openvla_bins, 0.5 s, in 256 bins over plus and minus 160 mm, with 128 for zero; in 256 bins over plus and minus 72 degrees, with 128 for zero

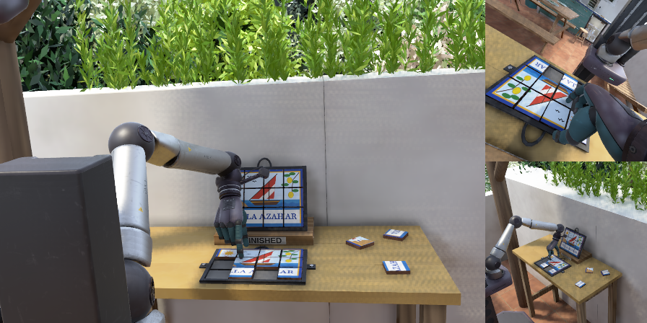R 2 227 1234, 23 96 15, -16 19 -97, 45, tips 15 6 124, 15 86 125, 6 45 68, -10 42 59, -22 40 54. Base. Camera 500, -6 -98 -20

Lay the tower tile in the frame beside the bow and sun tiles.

141 107 125 132 123 127 113 128 129 128 128 128 128 128 127 132 128 128 131 128 128 129 128 128 128
